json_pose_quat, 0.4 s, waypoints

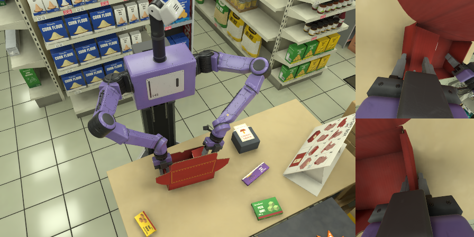R 421 -121 821, 38 -1 -92, -6 -100 -1, 21. L 435 113 888, 19 -38 -90, -5 -92 38, 44. Base. Camera 1141 -296 2181, -60 21 -77, 35 94 -1
{"right": {"position": [0.421, -0.121, 0.821], "rotation": [0.000, -0.980, 0.029, -0.196], "gripper": 0.021}, "left": {"position": [0.435, 0.113, 0.888], "rotation": [0.195, 0.976, -0.007, 0.101], "gripper": 0.044}, "base": [0.000, 0.000, 0.000]}

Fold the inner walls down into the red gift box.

{"right": {"position": [0.424, -0.124, 0.816], "rotation": [-0.005, -0.977, 0.031, -0.209]}, "left": {"position": [0.437, 0.111, 0.860], "rotation": [0.051, 0.979, -0.020, 0.198]}}
